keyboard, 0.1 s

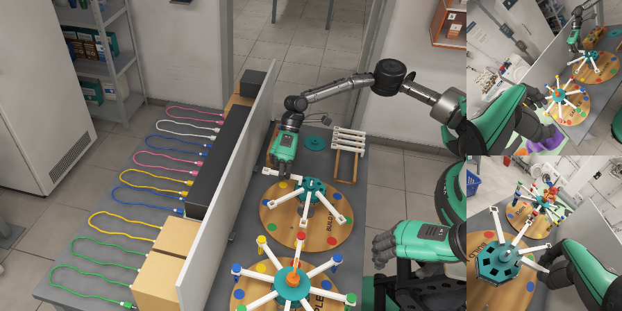R 161 859 831, -1 100 -4, -35 -4 -94, 6, tips 15 36 124, 24 57 126, 7 58 125, -10 43 55, -22 42 50. L 303 606 362, 0 100 0, 79 0 -61, 46, tips 15 -16 125, 21 -77 126, 4 -77 125, -12 -78 122, -28 -80 109. Base. Camera 1023, 0 68 73, 100 1 0

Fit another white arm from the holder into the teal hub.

R> f3 x6
